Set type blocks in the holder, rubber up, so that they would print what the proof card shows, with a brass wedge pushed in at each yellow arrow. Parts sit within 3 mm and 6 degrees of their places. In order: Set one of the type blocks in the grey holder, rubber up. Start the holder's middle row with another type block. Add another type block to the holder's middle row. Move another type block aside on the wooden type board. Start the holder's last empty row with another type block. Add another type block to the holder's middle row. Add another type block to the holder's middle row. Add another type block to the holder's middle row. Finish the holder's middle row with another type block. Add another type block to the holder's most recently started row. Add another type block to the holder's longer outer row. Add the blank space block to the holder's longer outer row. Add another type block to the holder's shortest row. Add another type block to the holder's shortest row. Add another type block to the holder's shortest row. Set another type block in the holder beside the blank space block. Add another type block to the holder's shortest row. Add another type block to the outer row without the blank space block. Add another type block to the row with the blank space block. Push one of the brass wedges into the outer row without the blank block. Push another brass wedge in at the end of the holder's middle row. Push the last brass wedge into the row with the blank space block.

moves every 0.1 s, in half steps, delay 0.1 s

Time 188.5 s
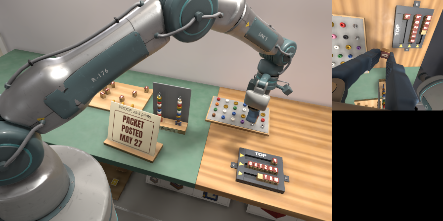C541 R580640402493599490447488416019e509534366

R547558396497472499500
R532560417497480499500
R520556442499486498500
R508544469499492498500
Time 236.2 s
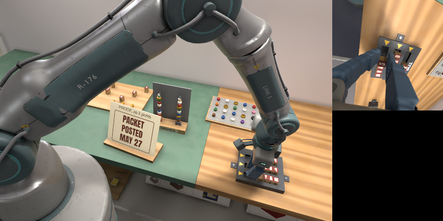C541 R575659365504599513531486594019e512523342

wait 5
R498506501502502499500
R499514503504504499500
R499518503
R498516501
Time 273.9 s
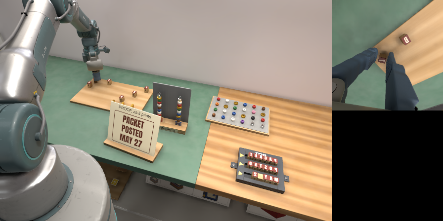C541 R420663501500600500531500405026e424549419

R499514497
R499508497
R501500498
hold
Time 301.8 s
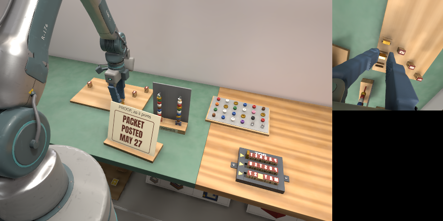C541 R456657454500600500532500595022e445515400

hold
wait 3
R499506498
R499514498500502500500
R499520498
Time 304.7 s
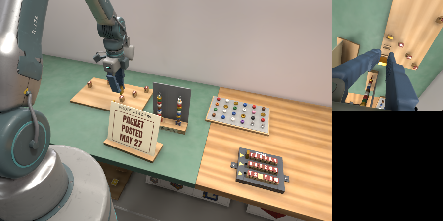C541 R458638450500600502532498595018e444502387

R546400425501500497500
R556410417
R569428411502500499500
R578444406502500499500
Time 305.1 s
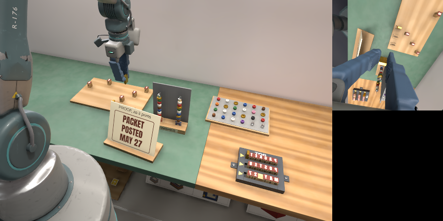C541 R468617435501600503532496595018e444489367

R586464405
R593480405501500497500
R598500410501500497500
R602512413503500497500
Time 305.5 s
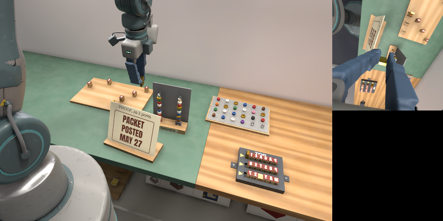C541 R483609419501600505532495595018e447483351

R605526418
R605536425503500497500
R608546432
R607552437503500495500
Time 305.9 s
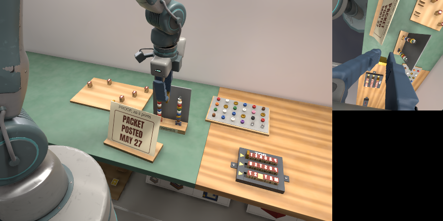C541 R507614400501600508532492594018e455484347

R609556440
R610560444503500497500
R611562453503500497500
R612566457
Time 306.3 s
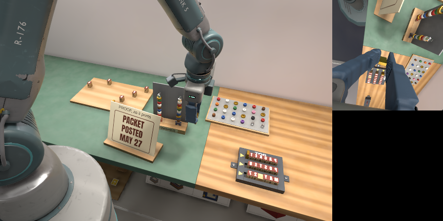C541 R529625388502599510532489594018e473491348

R611568461503500495500
R611570465
R609568473503500497500
R603568479
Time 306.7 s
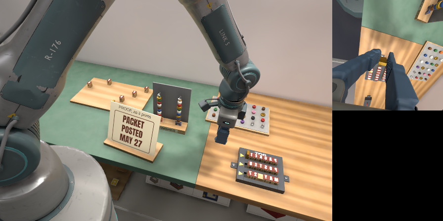C541 R552639380503599512531487594018e492503348

R584566485
R558562491
R530548496
R510532499
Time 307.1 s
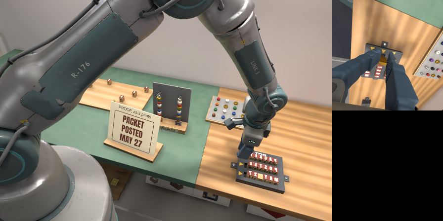C541 R570652377503599513531487594018e506518348

R501514497501500497500
hold
hold
R497498499
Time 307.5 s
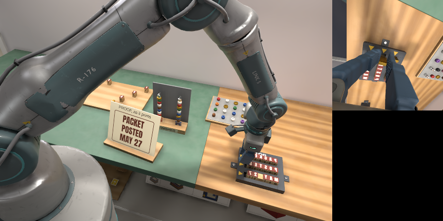C541 R572657377504599513531486594018e509521348

hold
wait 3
R500510500
R501520502
R503522501498500501500
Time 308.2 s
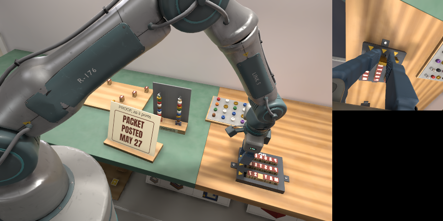C541 R572659377504599513531486594018e509522349

R503516497496500501500
R501512497496500501500
R499508498496500499500
R497506499492500501500
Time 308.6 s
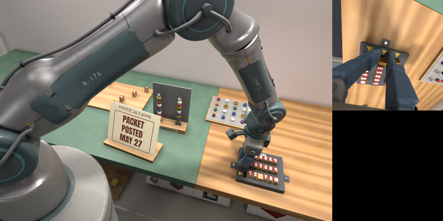C541 R573663377503599511531488594018e511526350

R497504497490500503500
R497504499489500504500
R498508501490500503500
R500508500494500502500
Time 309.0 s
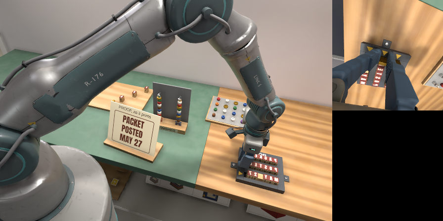C541 R573664377502600504531496595018e512528352

R499508498
R497504499500500500500
hold
hold
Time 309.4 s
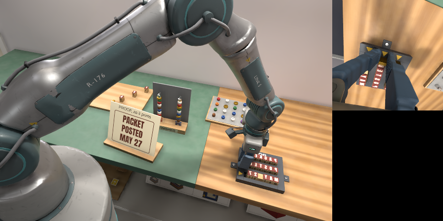C541 R573665377501600501531498595018e512530354

R499498498502498499510
R500498500502498499504
hold
R500496500
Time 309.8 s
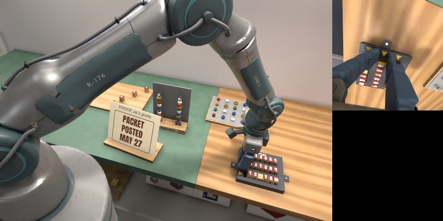C541 R573665377501600502531498595028e512530354

hold
hold
hold
R497498499
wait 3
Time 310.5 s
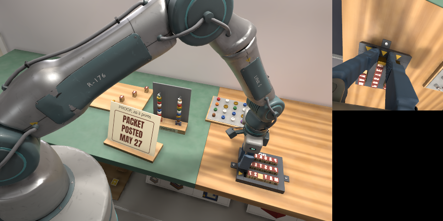C541 R573665378501600502531498595022e512530354

R497480499
R497466499
R497458499
R497464497
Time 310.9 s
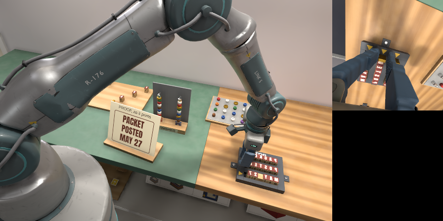C541 R573662378501600502531498595022e511528353

R503472489498502501500
R505484482
R505494477499500503500
R503502478498500501500
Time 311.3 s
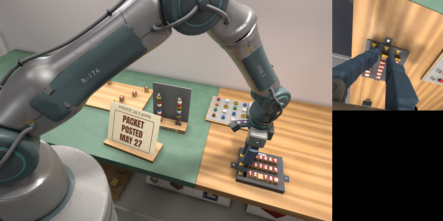C541 R574657376501600501532499595022e510525352

R501508485498500501500
R498510494
R497510499
R497512499
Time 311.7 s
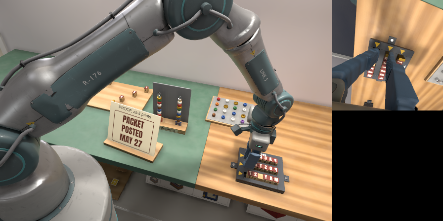C541 R574659373500600500531500595022e511526351

R497510499
R497508499
R497506499
R497508499
hold
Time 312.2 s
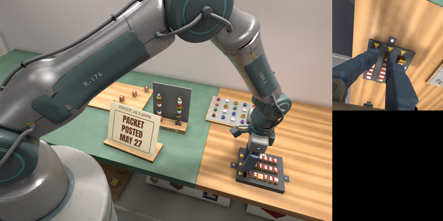C541 R574661373500600500531500595022e512527351

hold
R497490499
R496466499
R484430503
R465404507
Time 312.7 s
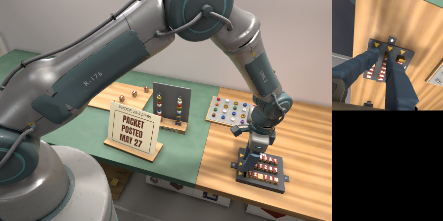C541 R574658373500600500531500595022e511526351

R439394518
R418400527
R402410536
R395420541
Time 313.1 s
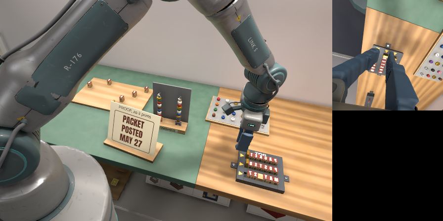C541 R563638377501600500531499595022e498509350

R391428546
R388434549
R385440554
R384446557
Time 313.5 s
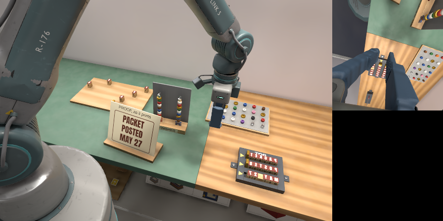C541 R541623387501600500531500595022e479495351

R385452561
R384458563
R383466568
R384474569
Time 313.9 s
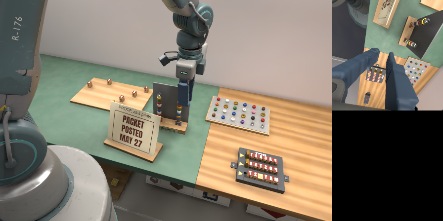C541 R518613399501600500531500595022e462487352

R385484573
R384494578
R388504581501500502500
R389516580
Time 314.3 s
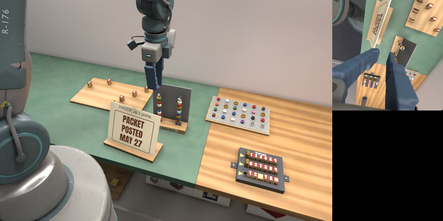C541 R494610415501600500531500595022e451485355

R394530581
R396542582
R402556580
R410568578
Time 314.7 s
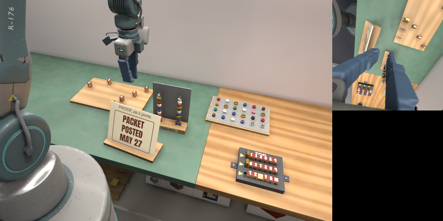C541 R472616432501600500531500595022e446488366

R419582575
R426592570
R434600564
R445602556
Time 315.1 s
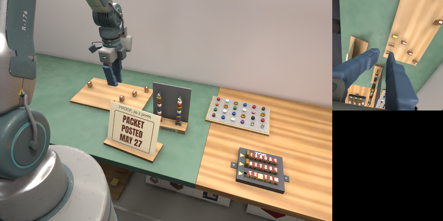C541 R455632447501600499531500595022e442499383

R459596543
R471582528
R486558515
R495536504
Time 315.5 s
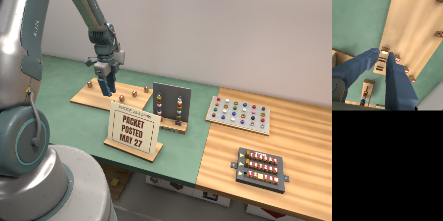C541 R446652457500600499531500595022e439512398

R498516501
hold
R499498498500500500500
R499498498
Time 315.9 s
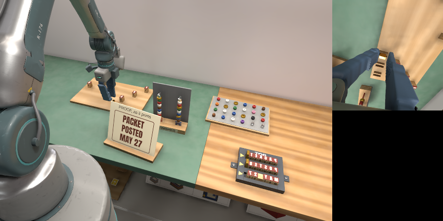C541 R446657458500600500531500595022e439516401

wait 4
R499504498500502500500
R499512498
R499520498
R499520498
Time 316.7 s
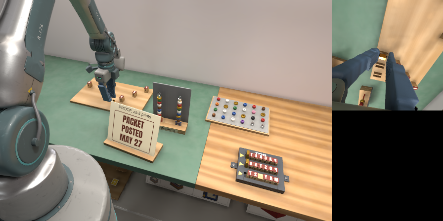C541 R446658458500600500532500595022e439517402

R499522496
R498520494
R499514496
R499506498
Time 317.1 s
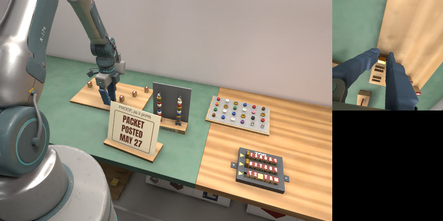C541 R446663458500600500532500595022e439520404

R499502498
hold
hold
hold
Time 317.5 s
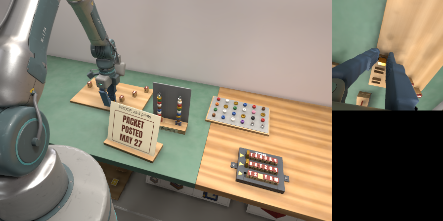C541 R446665457500600500532500595022e439521405

R501498497500500500492
hold
R499498498
hold
hold
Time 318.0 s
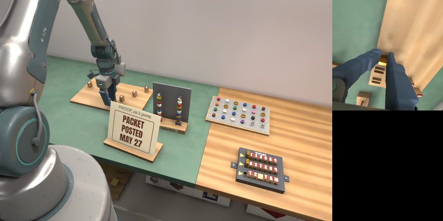C541 R446665457500600500532500595018e439521405

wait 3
R499480498
R499460498
R501436496
R504420492
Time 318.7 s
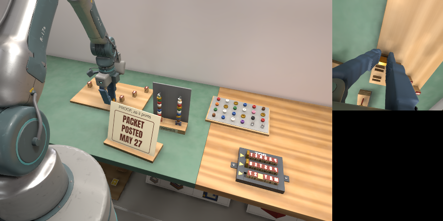C541 R446661457500600500532500595018e439518403

R514404480
R528396463500500500500
R542394448502500499500
R551396439
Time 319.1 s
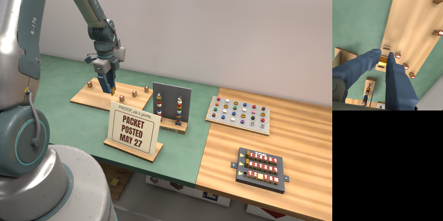C541 R448645455500600500532500595018e439505392

R559404432501500497500
R564412428
R573424423502500499500
R581434420
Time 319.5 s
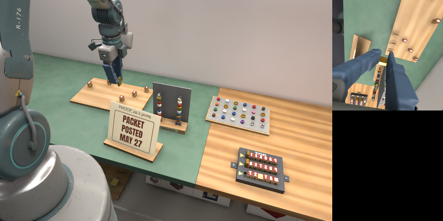C541 R461623440501600503532497595018e442491373

R588446418501500497500
R590458417501500497500
R594474416501500497500
R598486415501500497500
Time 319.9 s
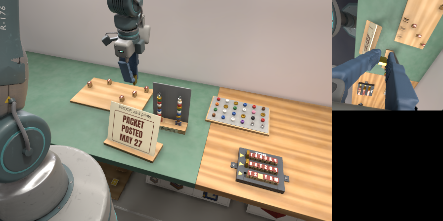C541 R476612425501600505532495595018e446484356

R603500417503500497500
R604510419
R604520421501500497500
R606528425503500495500
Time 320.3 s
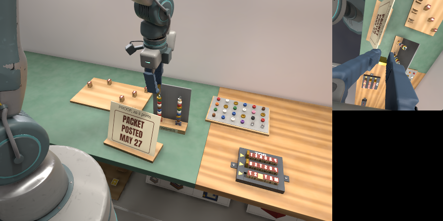C541 R499611406501600507532493595018e452483348

R604536427
R603544430501500497500
R603550435501500497500
R604556438503500497500
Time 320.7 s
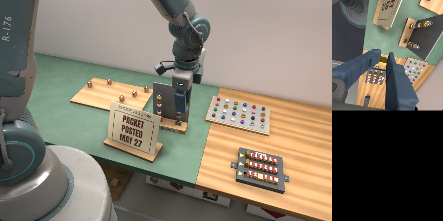C541 R521618391502600509532491594018e464487347

R601560442
R599564442503500495500
R600568446
R599572449501500497500
